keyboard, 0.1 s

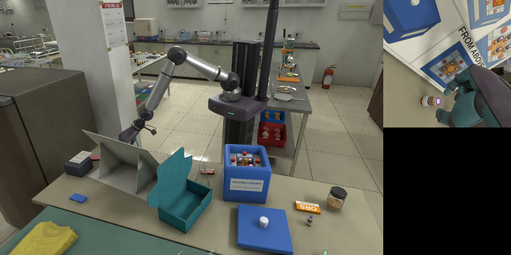R -379 731 1114, -32 91 25, -62 0 -79, 16, tips 15 25 124, 15 69 126, 6 44 74, -10 40 66, -22 39 59. Base. Camera 793, -1 47 88, 100 1 0

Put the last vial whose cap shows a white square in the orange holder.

> a1 f2 s1 e3 x1
